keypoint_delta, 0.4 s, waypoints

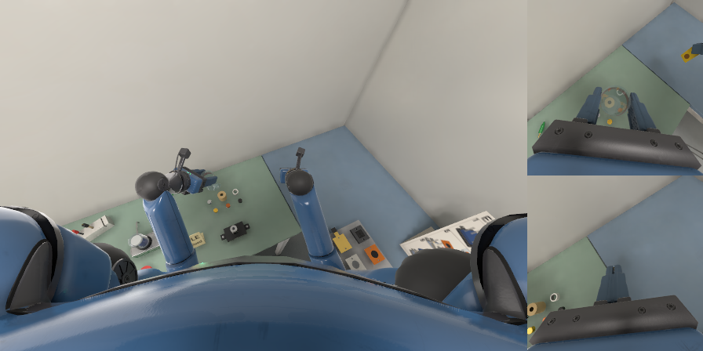R 106 637 392, 1 76 65, 100 0 -1, 2. L -208 580 335, 33 76 56, 86 0 -51, 47. Base. Camera 832, 0 86 51, 100 0 0

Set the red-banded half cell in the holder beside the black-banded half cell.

R499500499504499501495499501 L498500499493499506510500495 B482532492
